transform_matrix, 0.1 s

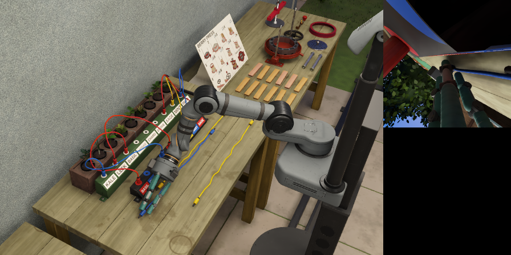R 543 479 24, 2 87 -49, -1 -49 -87, 28. Base. Camera -121 1398 1417, 35 -67 -66, -87 -49 3
matrix: 1.000 -0.014 0.015 0.543 -0.020 -0.486 0.873 0.479 -0.005 -0.874 -0.487 0.024; gripper: 0.028
base: 0.000 0.000 0.000

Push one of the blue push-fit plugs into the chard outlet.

matrix: 1.000 -0.007 0.019 0.544 -0.020 -0.486 0.873 0.481 0.004 -0.874 -0.486 0.020; gripper: 0.007
